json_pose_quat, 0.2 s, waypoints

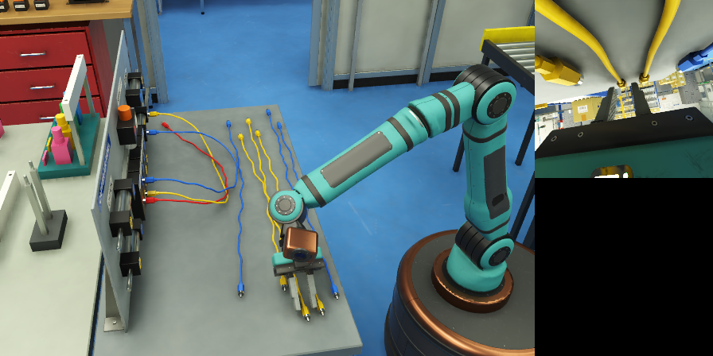R 618 505 874, -25 78 -57, -95 -31 0, 27. Camera 617 1256 1803, 9 -79 -61, -99 -11 0
{"arm": {"position": [0.618, 0.505, 0.874], "rotation": [0.273, -0.716, 0.521, 0.376], "gripper": 0.027}}

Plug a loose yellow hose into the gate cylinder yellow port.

{"arm": {"position": [0.618, 0.505, 0.866], "rotation": [0.273, -0.716, 0.522, 0.375]}}
